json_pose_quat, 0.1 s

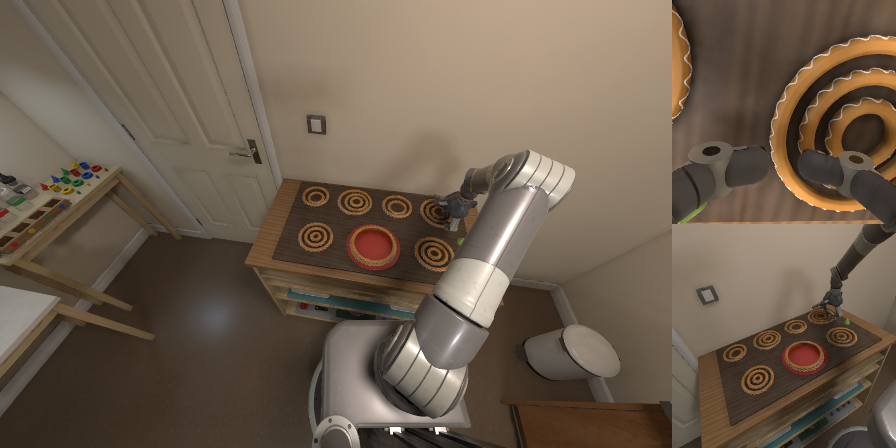R 653 -347 64, 14 -1 -99, 99 -8 14, 18, tips 0 -22 158, 30 125 157, 0 20 160, -30 121 160. Base. Camera 15 156 872, 61 0 -79, 0 -100 0
{"arm": {"position": [0.653, -0.347, 0.064], "rotation": [0.051, 0.732, 0.677, 0.051], "gripper": 0.018, "thumb": [0.000, -0.022, 0.158], "index": [0.030, 0.125, 0.157], "middle": [0.000, 0.020, 0.160], "ring": [-0.030, 0.121, 0.160]}, "base": [0.000, 0.000, 0.000]}

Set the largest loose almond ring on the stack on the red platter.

{"arm": {"position": [0.658, -0.355, 0.059], "rotation": [0.055, 0.732, 0.677, 0.051], "thumb": [0.000, -0.021, 0.158], "ring": [-0.030, 0.125, 0.156]}}
